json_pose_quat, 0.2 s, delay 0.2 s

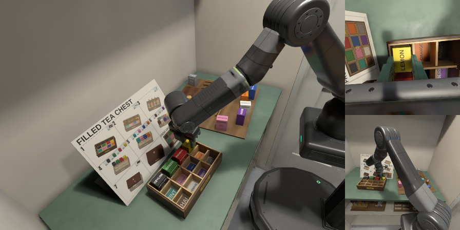R 583 291 80, -3 -18 -98, -98 18 0, 33. Base. Camera 348 755 667, 41 -65 -64, -89 -45 -11
{"arm": {"position": [0.583, 0.291, 0.080], "rotation": [0.070, 0.639, -0.764, 0.061], "gripper": 0.033}, "base": [0.000, 0.000, 0.000]}

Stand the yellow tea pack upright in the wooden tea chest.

{"arm": {"gripper": 0.048}}
